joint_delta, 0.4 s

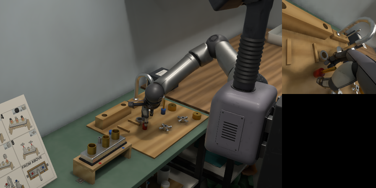R joints 107 51 45 115 -126 -78 130, 469 -242 46, 0 0 -100, 54 -84 0, 31, tips 12 17 104, 20 61 106, 5 61 105, -8 34 55. Torso joints 772. Base. Camera -210 1127 928, 41 -79 -45, -87 -49 7

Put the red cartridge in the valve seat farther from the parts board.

R480492498489487511512500t500500500i500499499m500500500r500500500 B500500500
